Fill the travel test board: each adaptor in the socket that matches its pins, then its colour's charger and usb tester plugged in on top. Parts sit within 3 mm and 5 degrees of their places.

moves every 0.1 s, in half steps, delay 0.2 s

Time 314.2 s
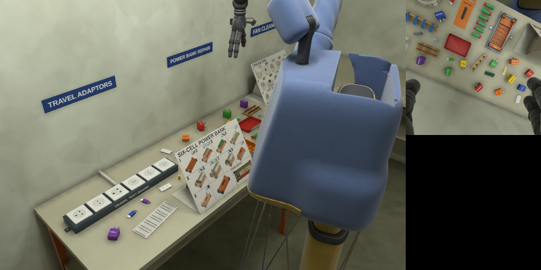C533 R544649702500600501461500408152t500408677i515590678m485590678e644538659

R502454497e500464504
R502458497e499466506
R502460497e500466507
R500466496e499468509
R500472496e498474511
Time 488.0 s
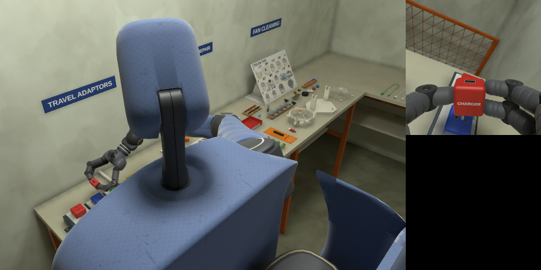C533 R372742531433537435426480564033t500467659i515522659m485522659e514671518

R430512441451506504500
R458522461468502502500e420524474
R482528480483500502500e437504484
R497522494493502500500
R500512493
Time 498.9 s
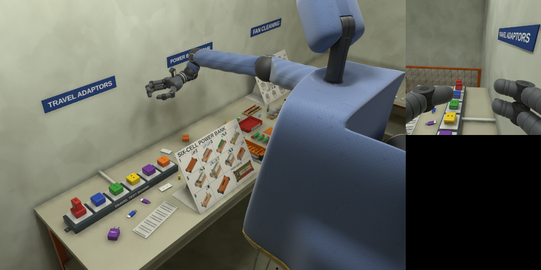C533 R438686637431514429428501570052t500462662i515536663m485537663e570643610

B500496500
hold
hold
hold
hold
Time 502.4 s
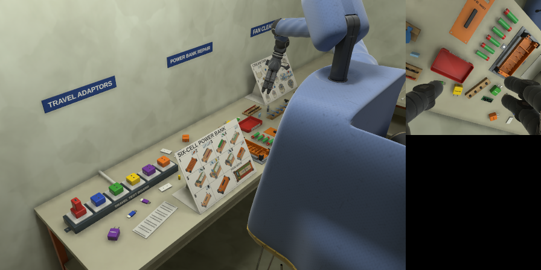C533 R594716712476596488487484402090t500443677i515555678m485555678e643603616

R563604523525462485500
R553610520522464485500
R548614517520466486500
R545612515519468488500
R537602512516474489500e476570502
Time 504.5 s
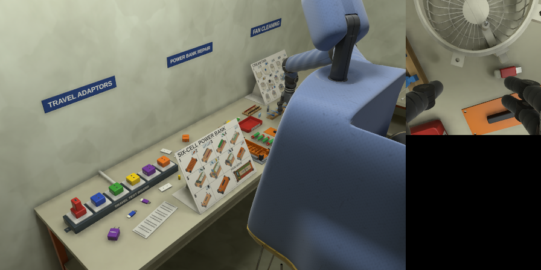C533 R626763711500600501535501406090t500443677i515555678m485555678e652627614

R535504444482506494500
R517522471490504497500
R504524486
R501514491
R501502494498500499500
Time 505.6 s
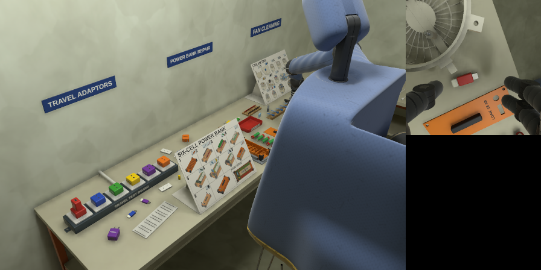C533 R633767701504599490531489406090t500443677i515555678m485555678e653629614

R502496497
R501494498
hold
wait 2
R501512494
R501526494
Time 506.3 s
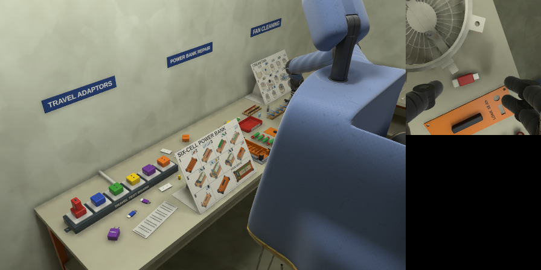C533 R633767702504599490531489406090t500443677i515555678m485555678e652629614

R500532493
R498526496501500503500
R499520495
R501512494
R501506494
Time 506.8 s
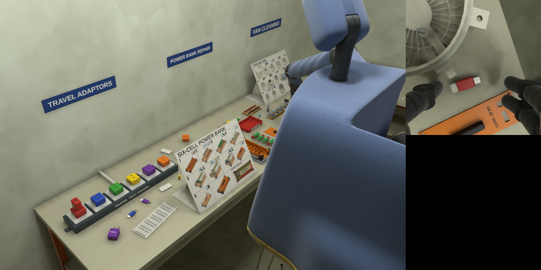C533 R633775701503599490531489406090t500443677i515555678m485555678e650633614

hold
R500498496
hold
hold
R503498490
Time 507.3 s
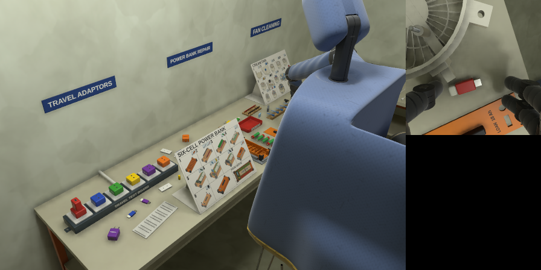C533 R633776701503599490531490405089t500443677i515555678m485555678e650634614

R505496484
R508496475
R508496467
R511496465
R509496466
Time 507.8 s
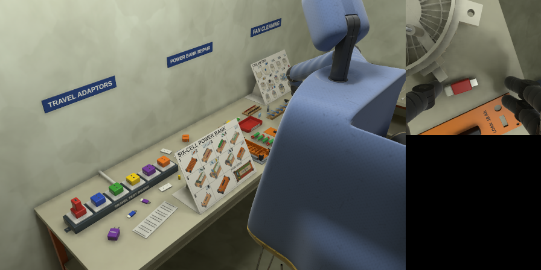C533 R634776698503600491531490405090t500442677i515555678m485555678e656632613

R509496468
R508496467
R509496468
R509496468
R507496472t500501499
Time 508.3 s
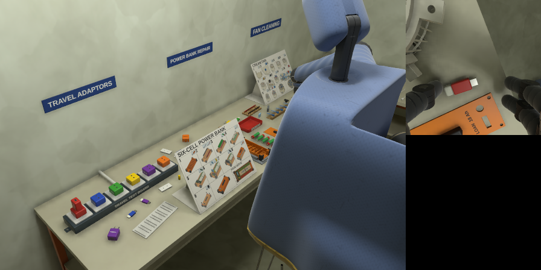C533 R637776689503600490531490405090t500443677i515555678m485555678e665630610

R506496478
R502490489
R499482497t500499500
R497468501
R499460497
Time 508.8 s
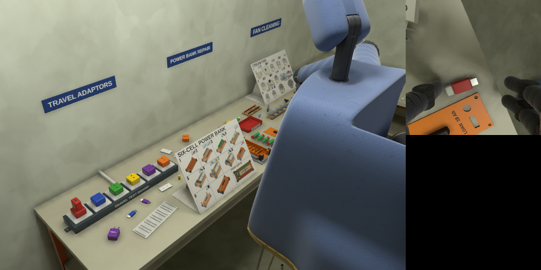C533 R638774686503599490531490405089t500443676i515555678m485555678e669628608

R502464497
R502478497
R499490497
hold
hold
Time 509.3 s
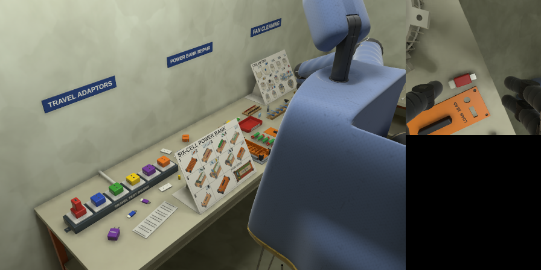C533 R638769686503599490531490405090t500443676i515555678m485555678e672626607

hold
hold
R502480504
R502464513
R504448521e478486510
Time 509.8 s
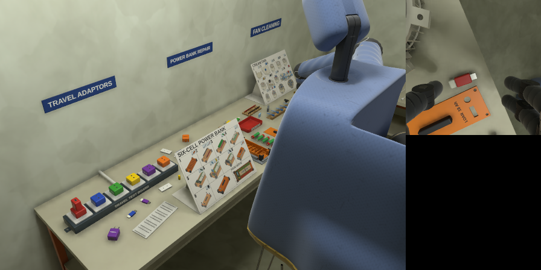C533 R638767687503599490531490405090t500443676i515555678m485555678e672626607

R506438529
R509426547
R513424561
R514434566501500498500
R514450564
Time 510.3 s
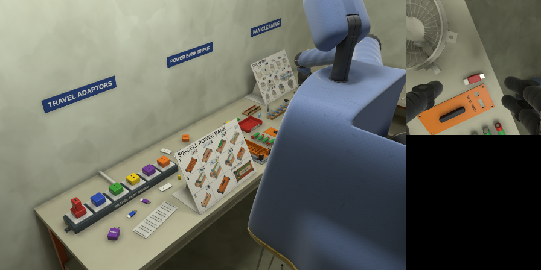C533 R640752698502599490531490406090t500443676i515555678m485555678e667621609

R512466551
R509474540
R507482520
hold
hold
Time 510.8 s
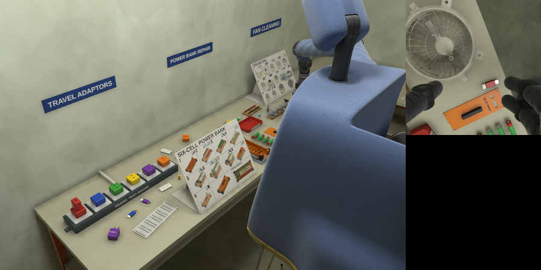C533 R643744711503599490531490405090t500443676i515555678m485555678e652621615

hold
hold
hold
R500498493
hold
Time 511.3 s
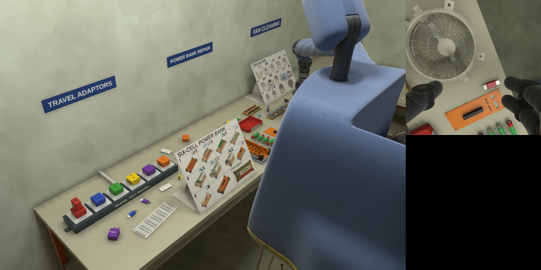C533 R643744711503599490531490405090t500443676i515555678m485555678e652621615

R500496493
hold
R500496493
hold
B502503496
B507512484
B515524466
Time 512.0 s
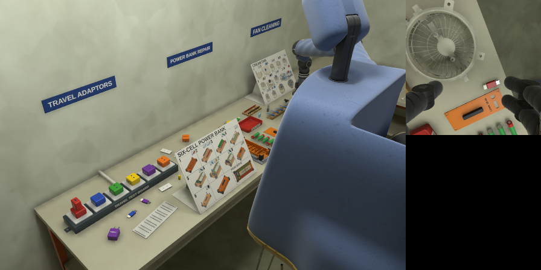C533 R643744711503599490531490405090t500443676i515555678m485555678e652621614

B524535450
B530543440
R496492491500500500500 B532548434
B532548433
R501502494 B530544438
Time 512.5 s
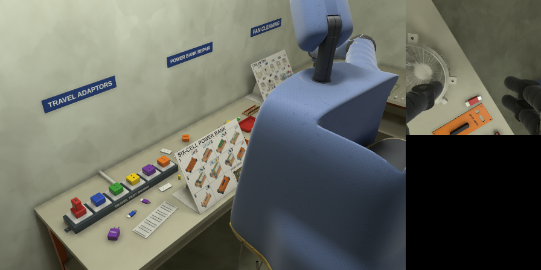C533 R672743692502599490513490401090t500443676i515555678m485555678e664621595

B524536449
R504502498 B517526463
R504498498 B508513481
hold
hold
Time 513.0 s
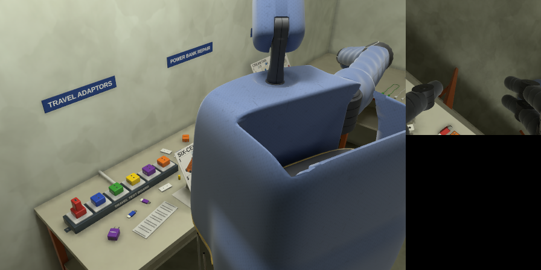C533 R693744671500599490497490401090t500443676i515555678m485555678e670622577

hold
hold
hold
hold
hold
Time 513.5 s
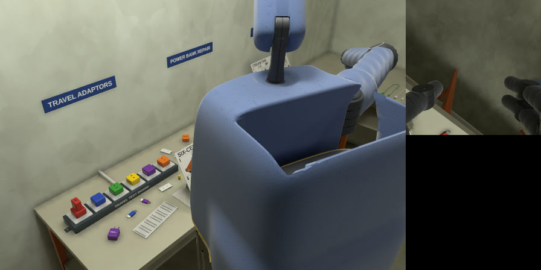C533 R694744670500599490497490401090t500443676i515555678m485555678e670621577

hold
hold
hold
R478498501501514498500t500507500i500494500m500494500
R458502508502532497500t500513495i500488494m500488494
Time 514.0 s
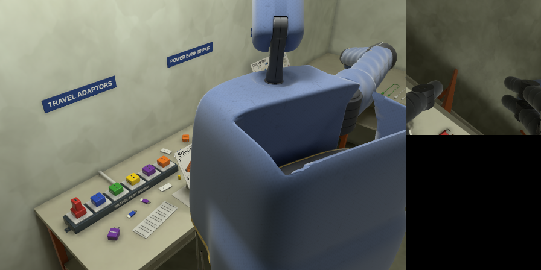C533 R694744671500599490497490401090t500443676i515555678m485555678e670621577

R443506515501556494500i500488494m500488494
R439508517502578492500t500511490i500488488m500488488
R437510516502590492500t500513486i500487486m500487486
R443508515502594492500t500512488i500488489m500488489
R448506514502596492500i500489494m500489494
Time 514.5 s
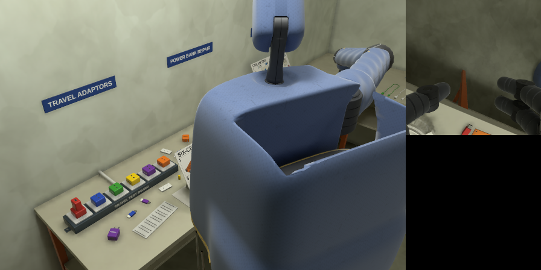C533 R681747675500600492445493417055t500460666i515537666m485537666e667625578

R451506513502596492500i500491498m500491498
R452506511502596492500t500502499i500494499m500494499
R452508511501596494500t500503500i500496500m500496500
R453508512501596494500t500506500i500498500e456526523
R456508511503596495500t500504500i500499500e464524523
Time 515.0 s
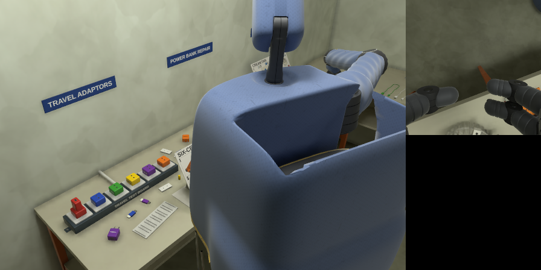C533 R668749680500600493401499489033t500469658i515525660m485525660e663631581

R456508511503596495500t500501500i500499500
R457510510503598495500t500501499i500498499m500498499
R454514510503598495500t500506497i500494497m500494497
R457514510503596495500t500502500i500499500m500498500
R457516510503596495500i500501501m500501501
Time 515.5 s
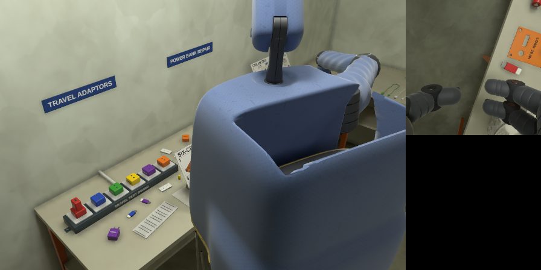C533 R658752684500600495423503564028t500473658i515523660m485523660e659636583

R456518511502598497500
R454522510504600498500
R453526512504600498500e451534520
R453530512504600498500
R451534513504598498500
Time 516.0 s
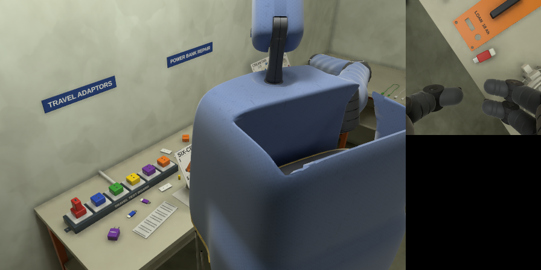C533 R646759688500600497511503599026t500475658i515523660m485523660e652644585

R452544511504594498500
R463546508503574499500
R478542501502544501500
R493530496503520499500
R499516495503510499500
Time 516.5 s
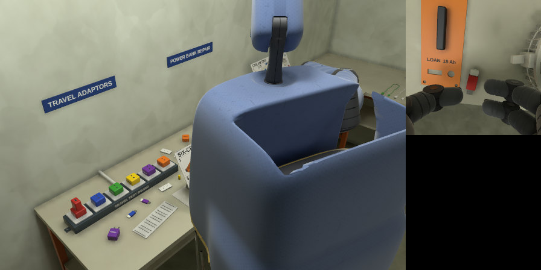C533 R636770692500600499572501570026t500475658i515523660m485523660e641653588

R499504495
hold
R497494494500500500500
hold
R499496495
